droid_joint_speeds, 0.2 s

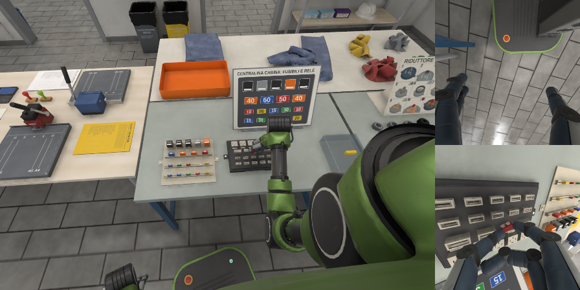R joints 25 4 104 -10 -94 -101, 502 -361 876, 29 40 -87, 12 88 45, 0, tips 0 -12 147, 12 17 148, -12 -21 97. L joints 10 -38 111 -12 -108 -16, 129 253 720, 4 2 -100, -99 11 -4, 126, tips 0 75 145, 12 -74 147, -12 -74 147. Torso joints 662. Base. Head -21 56. Camera 98 -26 1655, 52 -20 -83, -35 -94 0

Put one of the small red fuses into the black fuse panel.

[0.12, 0.02, -0.06, 0.37, 0.27, -0.71, 1.00, 0.000, 0.000, 0.000, 0.000, 0.000, 0.000, 0.000, 0.000, 0.000, 0.00, 0.00, 0.00, 0.00, 0.00, 0.00, 0.00, 0.000, 0.000, 0.000, 0.000, 0.000, 0.000, 0.000, 0.000, 0.000, 0.000, 0.000, 0.000, 0.00, 0.00, 0.00]
